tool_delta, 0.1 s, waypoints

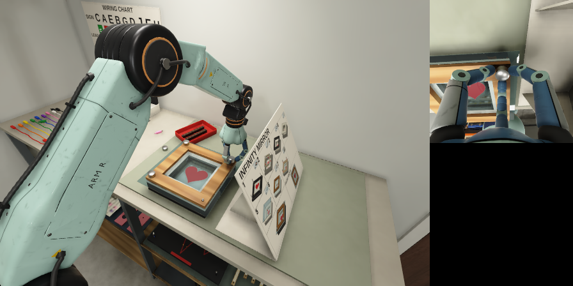R 75 509 573, 0 100 -1, 47 -1 -88, 26, tips 0 -21 146, 18 12 146, -16 11 146. Base. Camera 1445, 2 61 79, 100 -3 0

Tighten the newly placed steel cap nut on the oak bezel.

R500500500500501444499t500501500i499498499m501500500 B500500500
